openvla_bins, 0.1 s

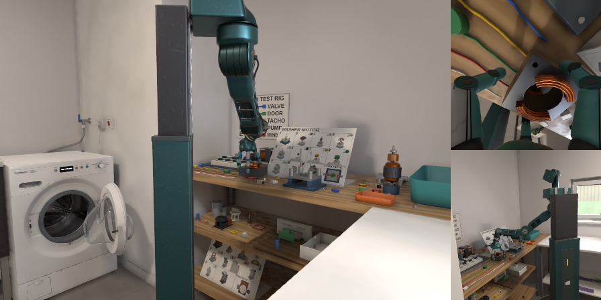R 119 96 1499, 0 99 10, 84 6 -54, 110, tips 0 -48 153, 61 36 152, -61 36 152. Base. Camera 296, 0 -99 -10

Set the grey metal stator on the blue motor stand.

128 128 128 128 128 128 176 128 128 128 126 127 128 130 127 128 128 128 128
